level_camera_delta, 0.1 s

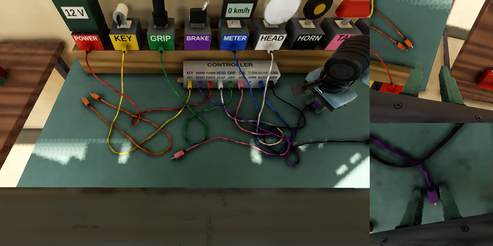R 409 446 320, 29 95 11, -36 0 93, 27. L -401 261 250, 1 95 31, -100 1 2, 27. Base. Head 0 60. Camera 461, 0 87 50, 100 0 0

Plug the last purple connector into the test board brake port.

R500502500500500500473 L500500501 B500500500
